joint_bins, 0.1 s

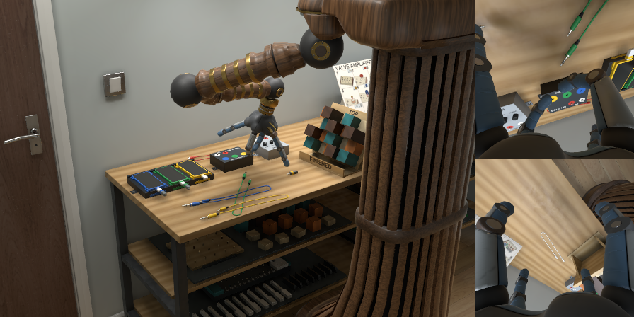R joints 100 83 -89 134 86 -96 -57, 411 -497 283, 0 0 -100, 0 100 0, 195, tips 0 -110 179, 109 0 179, 0 109 179, -109 0 179. L joints 47 71 -114 125 46 -91 29, 541 166 78, 24 18 -95, -56 83 1, 24, tips 0 22 163, 146 0 157, 0 -21 163, -146 0 158. Torso joints 405. Base. Camera -1158 1356 938, 77 -51 -39, -55 -83 -1

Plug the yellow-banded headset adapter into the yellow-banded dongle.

128 128 128 128 128 128 128 255 128 128 128 128 128 128 128 128 128 128 128 128 122 124 130 124 127 125 134 31 128 128 128 128 128 128 128 128 128 128 128 128 128 128 128 128
